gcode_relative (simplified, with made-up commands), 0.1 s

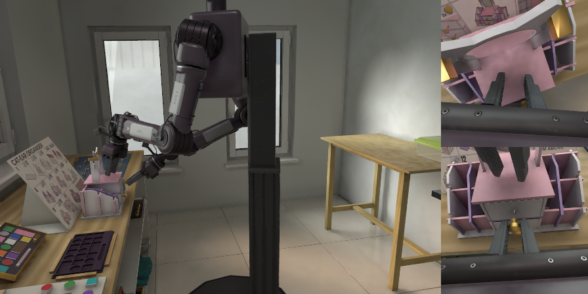R 436 1 829, 78 30 -54, 35 -94 0, 18. L 503 27 879, 33 -2 -94, -8 -100 -1, 29. Base. Camera -156 1171 1251, 17 -96 -22, -98 -17 -3

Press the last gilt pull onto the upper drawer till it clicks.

T1 G91 G1 X-0.4 Y0.0 Z0.2 A0.0 B0.0 C0.0 S0.0
T2 G91 G1 X-0.1 Y0.1 Z-3.6
